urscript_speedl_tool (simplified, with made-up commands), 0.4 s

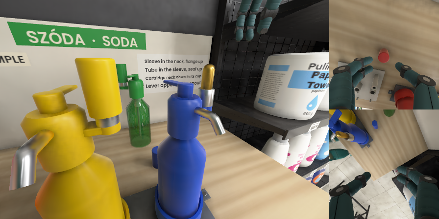R 190 -66 298, -1 100 0, 17 0 98, 59, tips 0 -39 145, 12 38 147, -12 37 147. L -467 193 192, 0 100 0, 85 0 52, 50, tips 0 34 145, 12 -33 146, -12 -33 147. Base. Camera 301, 0 37 93, 100 0 0

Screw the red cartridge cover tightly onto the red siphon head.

right: speedl(in_tool([0.000, 0.000, 0.000, 0.00, 0.00, 0.00]), a=5)
right: rq_move(134)
right: set_thumb([0.000, 0.000, 0.000])
right: set_index([0.000, 0.000, 0.000])
right: set_middle([0.000, 0.000, 0.000])
left: speedl(in_tool([-0.001, -0.002, 0.013, 0.00, 0.00, 0.00]), a=5)
left: rq_move(153)
left: set_thumb([0.000, 0.000, 0.000])
left: set_index([0.000, 0.000, 0.000])
left: set_middle([0.000, 0.000, 0.000])
set_base([0.000, 0.000, 0.000])
